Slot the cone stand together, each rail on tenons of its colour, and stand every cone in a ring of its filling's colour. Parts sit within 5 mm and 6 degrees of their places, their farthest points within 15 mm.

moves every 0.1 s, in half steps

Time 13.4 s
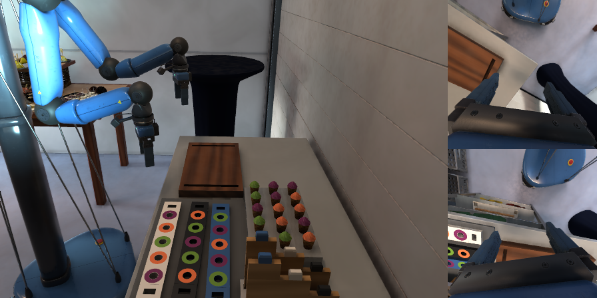C526 R439631503500600500463500593094e361590510 L459610600500600500463500593094e383576606

hold
B500498499
B501493496
B503485492
B504477488
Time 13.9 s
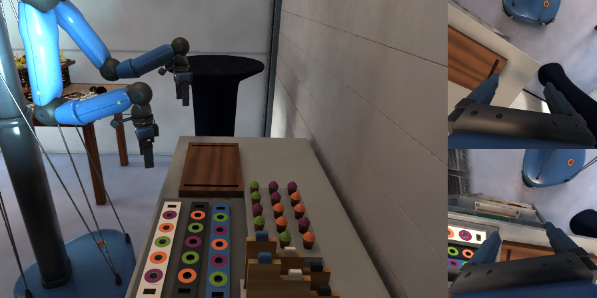C526 R440631499500600500464501593094e363590507 L460610597500600500464500593094e385576603

B505469485
B505463482
B506457479
B506453476
B507449473
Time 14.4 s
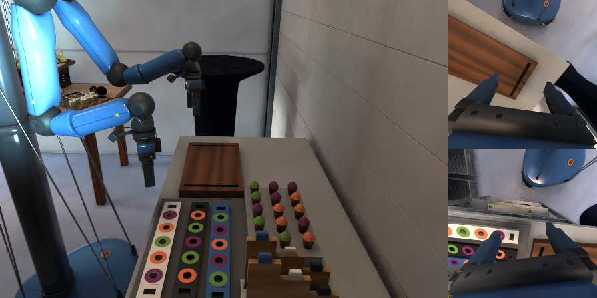C526 R447631468500600500472500596094e370590487 L476610564500600500472500596094e399576580

B508445471
B508442470
B508439469
B508438469
B508438469
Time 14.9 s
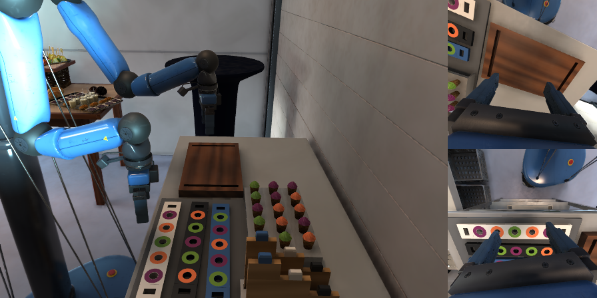C526 R452631431500600500483500598094e377590454 L491610522500600500483500599094e418576543

B508440469
B508441469
B508444471
B507447473
B507452475
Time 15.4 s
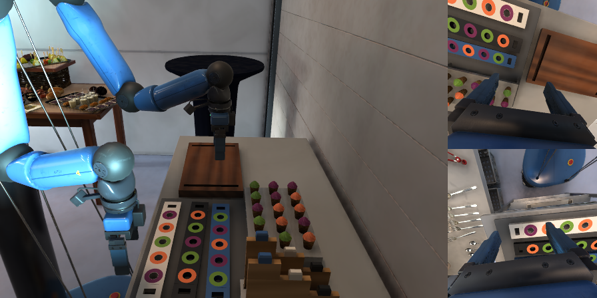C526 R452631385500600500495500600094e380590421 L502610472500600500495500600094e431576505

B506457478
B506463481
B505469484
B504476488
B502483491
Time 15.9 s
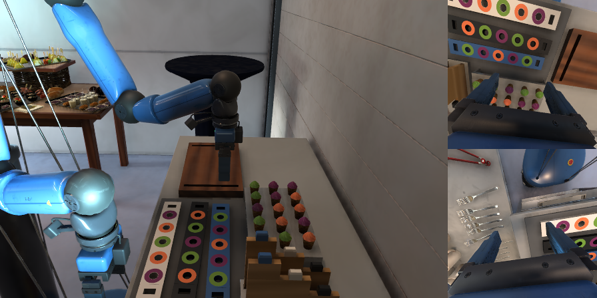C526 R450631363500600500501500600094e381590401 L505610445500600500501500600094e437576481

B501491495
hold
hold
hold
hold
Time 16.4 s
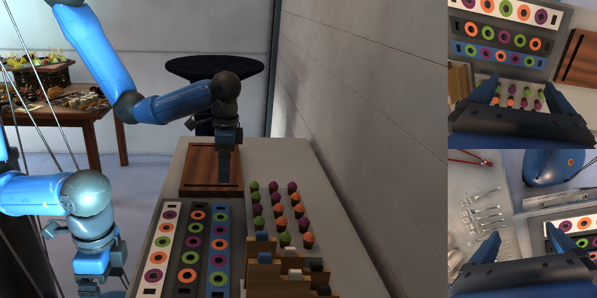C526 R449631362500600500502500600094e381590399 L505610445500600500502500600094e438576478

hold
hold
R506498499500500500460 L498500500500500498500
R516494504500500498460 L497500508497500496500
R543484514497500494460 L491502523494500487500
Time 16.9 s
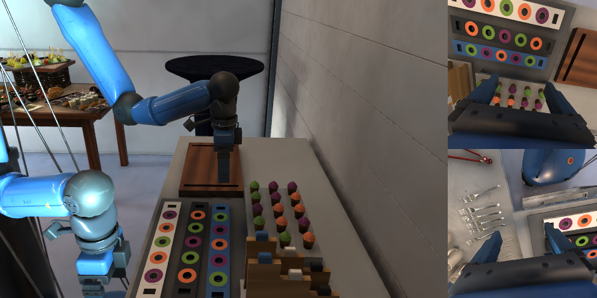C526 R451631361501600500502500600088e382590398 L505610444501600499502501600094e436577479

R570476521495500491460 L483504540492500481500
R597468527497500492462 L470508563494500485500
R613462529499500492500 L460510578499500494500
R621460530499500492500 L455512585502500496500
R621462530501500492500 L454514589502500496500
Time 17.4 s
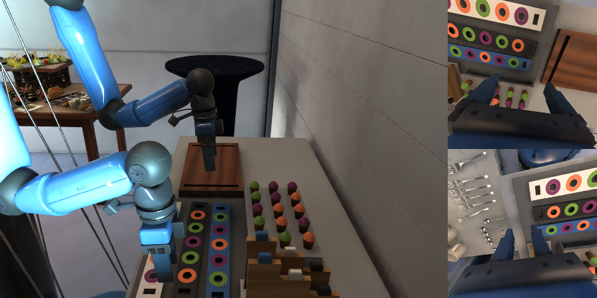C526 R478622369508600497502503600036e400590390 L496612462513599496502504600094e420586490

R621460532 L452514593502500496500
R619458531502500496500 L452512593504498497500
R619458531 L452512591504498497500
R619462533502498500500 L452512591504500497500
R621468532501500504500 L452512591504500497500
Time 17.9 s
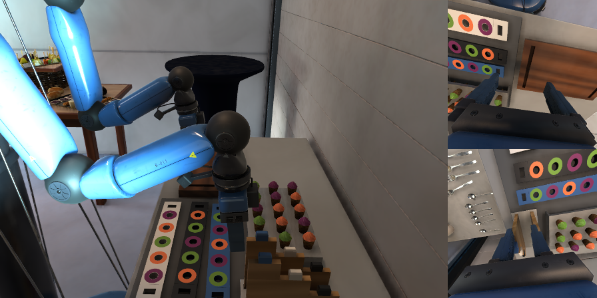C526 R515610379509600499502501600036e431581388 L481616490517599498502501600094e401591499

R617478531503500508500 L452512589
R603498527503500510500 L455512585504500501500
R588518523503500510500 L458510579
R564538516501500508500 L458510579504500502500
R539556509 L453512585
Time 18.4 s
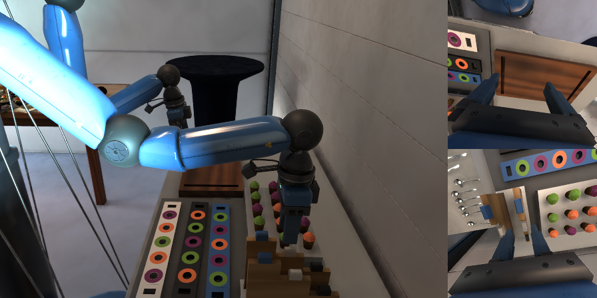C526 R539614385500600500502500600036e458562389 L469619513517599500502499600094e387591500

R518554502 L450512590501498504500
R506534499 L448512590
R500516498 L450512590501500504500
L450512590
L452514591500500502500
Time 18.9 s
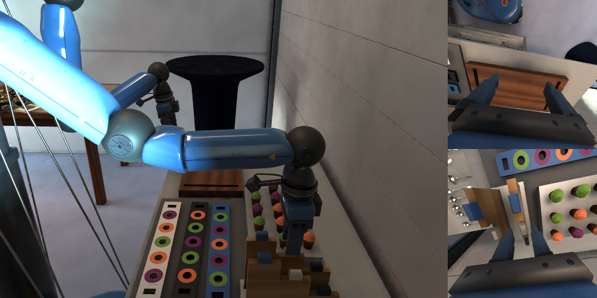C526 R540621385500600500502500600036e460559389 L456622535515599500502500600094e384590495

R500502500 L452514591500500500500
L457510581
R498500500 L465508566
L478506546
L489504525
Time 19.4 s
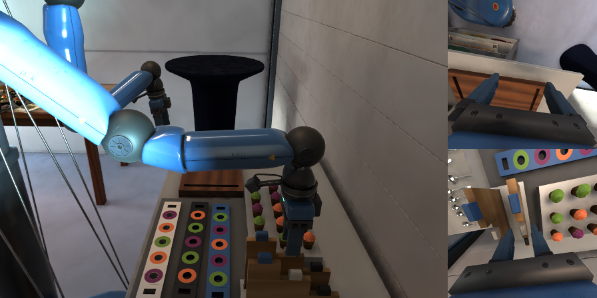C526 R540621385500600500502500600036e460559389 L446625555515599500502500600094e389591496

L496500512
hold
hold
hold
hold
L498500500
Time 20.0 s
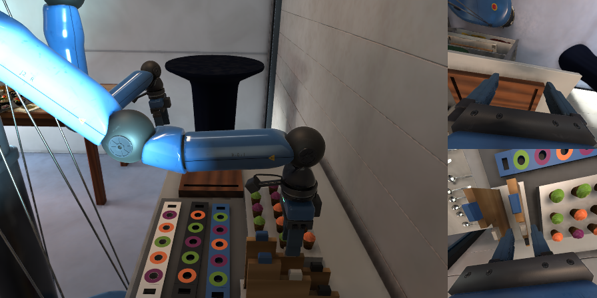C526 R540621385500600500502500600036e460559389 L446625556515599500502500600094e390591496

R500498502 L498500502
hold
hold
R500500500
R500504500
R500508502
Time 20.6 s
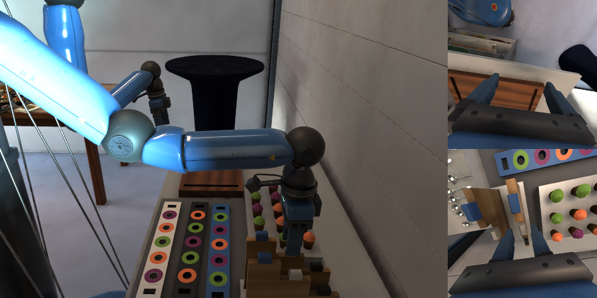C526 R540621386500600500502500600036e460559389 L445625556515599500502500600094e390591496

R500522502
R500538502
R498548502
R500548500
R500538500
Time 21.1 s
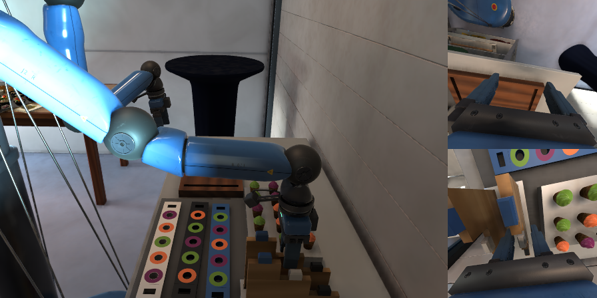C526 R540632386500600500502500600036e462558390 L445625556515599500502500600094e390591496

R500526500
R500516500
R500506500
hold
hold
R500500500500500500464
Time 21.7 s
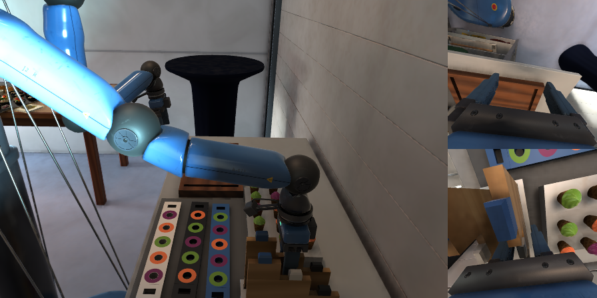C526 R540636386500600500502500600036e463556390 L445625556515599500502500600094e390591496

hold
hold
hold
hold
hold
R500496500
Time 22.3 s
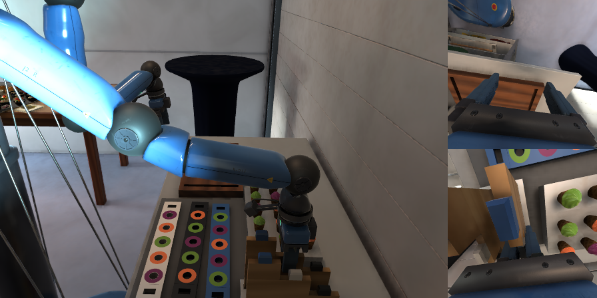C526 R540636386500600500502500600017e463556390 L445625556515599500502500600094e390591496

R500490500
R498478500
R492464499
R474462501
R445474501
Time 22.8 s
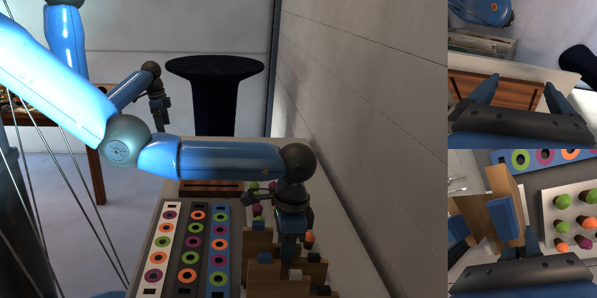C526 R538629386501600500502500600017e458562390 L446625556514599500502500600094e390591496

R419486502 L498498500
R399490501
R387492504500498502500
R382496507500488502500
R387496514500476502500
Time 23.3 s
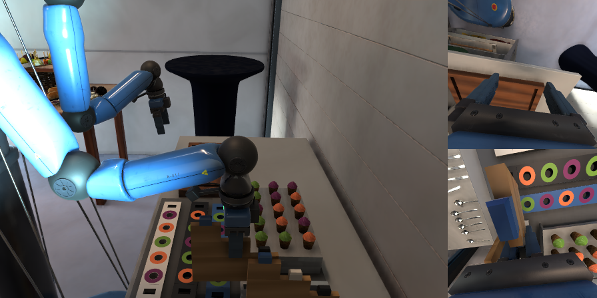C526 R508626387501600500496500600017e432581391 L445625556515599500502500600094e390591496

R399496531500458502500
R415498548500442502500
R438500563500436502500
R458500573500434502500
R476498578500432502500
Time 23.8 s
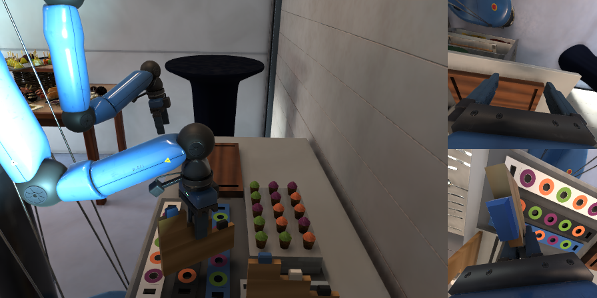C526 R490626401500600499449501586017e413588395 L445625556515599500502500600094e390591496

R490498577502434500500
R501498575502434500500
R505498571500434500500
R505498569500434500500
R503498569502434500500
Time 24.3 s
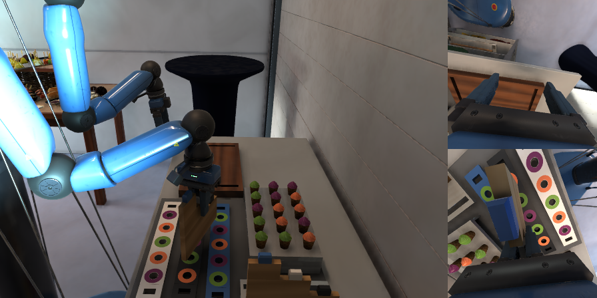C526 R490626421500600500407500538017e415587400 L445625556515599500502500600094e390591496

R503496569502436500500
R503498569500436500500
R506498567500434500500
R506498567500434500500
R505496569500434500500
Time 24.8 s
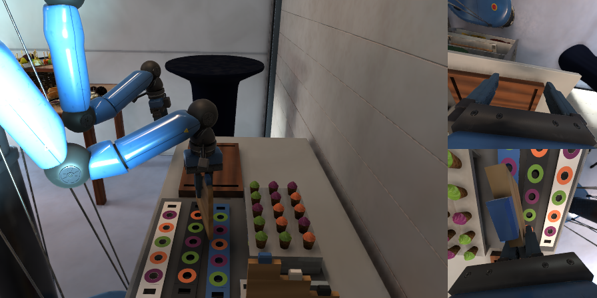C526 R491626442500600499405499469017e421585407 L445625556515599500502500600094e390591496

R503498569502434500500
R503498569502434500500
R505498571500436498500
R506498575500436498500
R504498577500434500500
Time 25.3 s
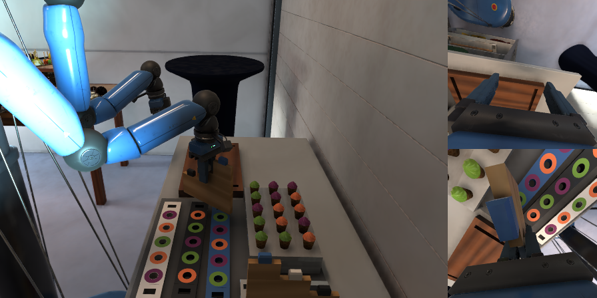C526 R492626462500600500441500419017e427580417 L445625556515599500502500600094e390591496

R506498581502434500500
R505500585502434500500
R506500592500438500500
R506502592500446498500
R506504579502462498500
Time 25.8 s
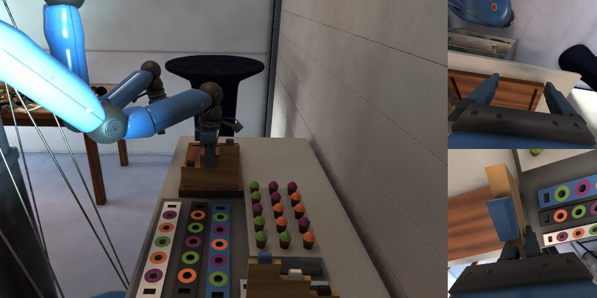C526 R494626484500600499491499400017e435570432 L445625556515599500502500600094e390591496

R502508561502480500500
R502508534
R501506510
R500504500
hold
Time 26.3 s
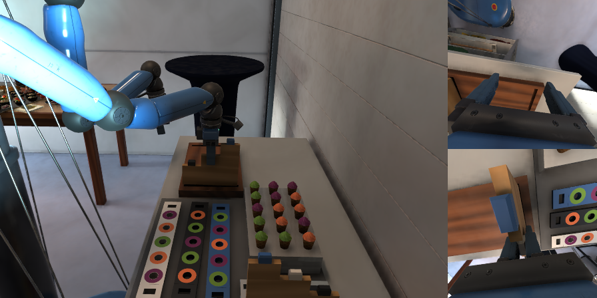C526 R495629493499600500500500400017e437564438 L445625556515599500502500600094e390591496

R500498498
hold
R500498500500500498500
R502500500499500496500
R502504498499500494500
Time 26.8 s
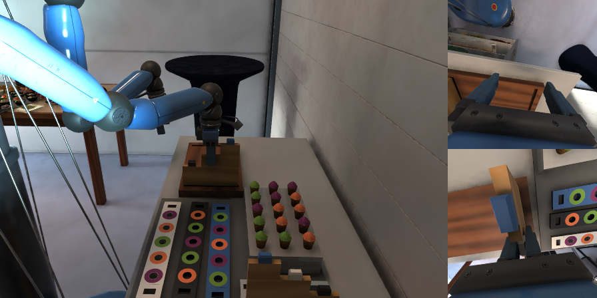C526 R495629493501600500500500400017e437565437 L445625556515599500502500600094e390591496

R502510498
R500516498
R500518498
R500524498
R500530498
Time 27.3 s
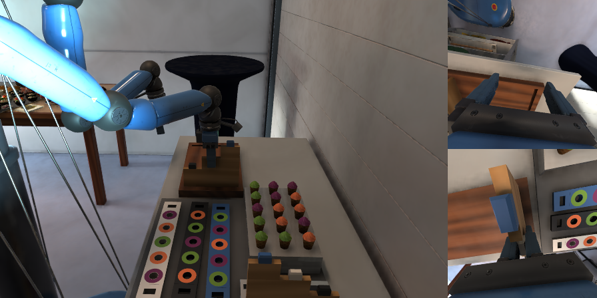C526 R495631493503600500500500400017e437564438 L445624556515599500502499600094e390591496

R500538498
R499544496500500500500
R499548496
R499550494
R499546494
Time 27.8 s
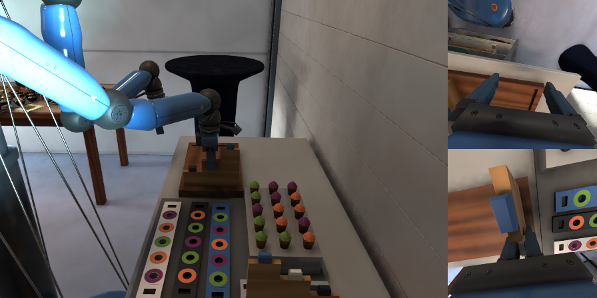C526 R495634493504600500500500400017e438564438 L445624556515599500502499600094e390591496

hold
R499534496
R499522496
R501512496
R501510496
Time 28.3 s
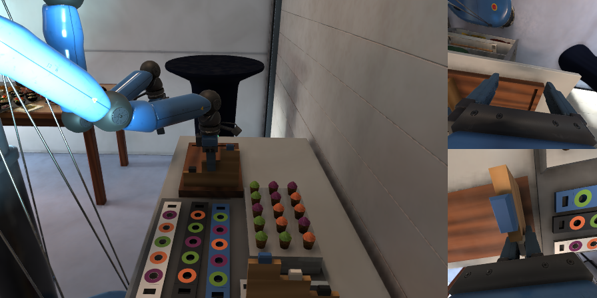C526 R495635493503600500500500400017e437565438 L445625556515599500502500600094e390591496

hold
hold
R501514496
R501518496
R501528496500500502500
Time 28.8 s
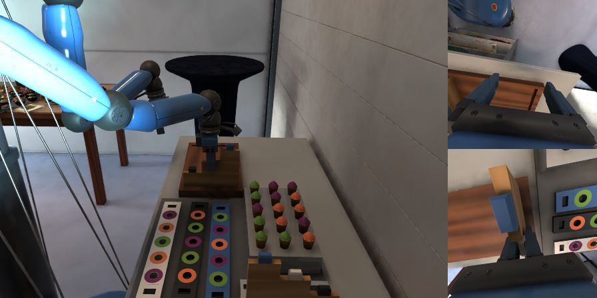C526 R495635493503600500500500400017e437564438 L445624556515599500502499600094e390591496

R501536496499500504500
R501540494
R501544494
hold
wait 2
R499534494
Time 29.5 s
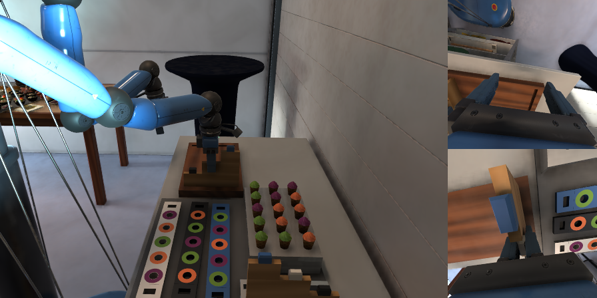C526 R495636493503600500500500400017e438563439 L444624556515599500502499600094e390591496

R499520496
R499504496498500500500
R498502498
hold
hold
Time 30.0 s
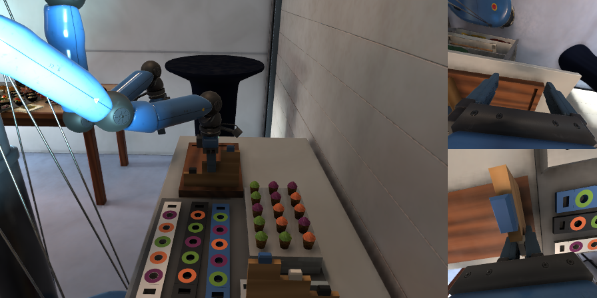C526 R495636493503600500500500400017e437565438 L446625556514599500502500600094e390591496

hold
R498502498500500498519
hold
hold
hold
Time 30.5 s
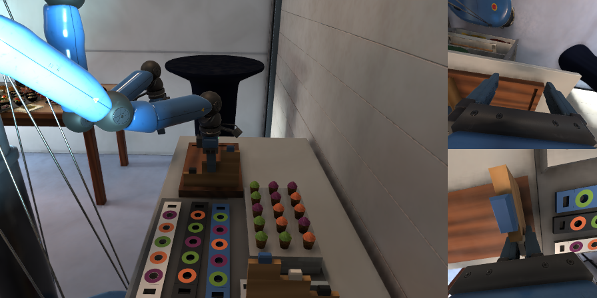C526 R495636493503600500500500400017e437565438 L446625556514599500502500600094e390591496

hold
hold
R502498500
R502494500
R500482500
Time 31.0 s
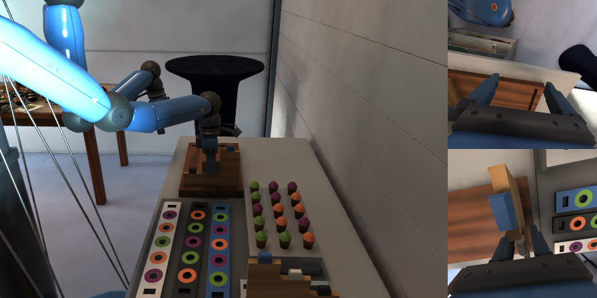C526 R495635493504600500500500400036e437565438 L445625556515599500502500600094e390591496

R500454498
R501426494
R507408477500504502500
R514406455498510502500
R525428431498530502500
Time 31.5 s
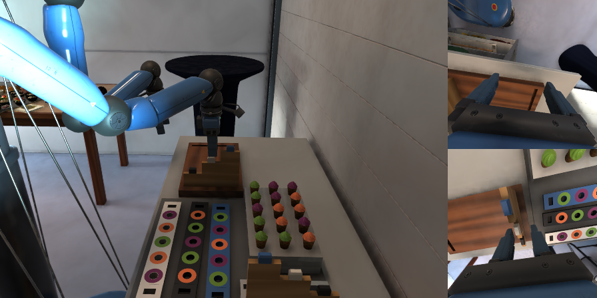C526 R497615488503600500496500400036e437567434 L445625556515599500502500600094e390591496

R534458410500550502500
R535482402500560502500
R535496404500566500500
R532500409500568500500
R529500415500568502500
